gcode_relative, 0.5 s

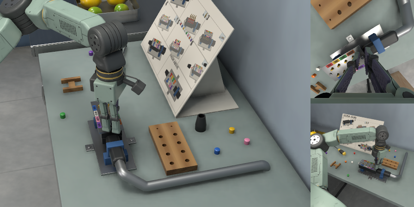R 662 -91 88, 0 0 -100, -51 -86 0, 12. Camera 521 -1103 905, 19 78 -60, 97 -24 0

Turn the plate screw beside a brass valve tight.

G91 G1 X-3.1 Y-3.3 Z-0.1 A0.1 B0.0 C-36.6 S0.0
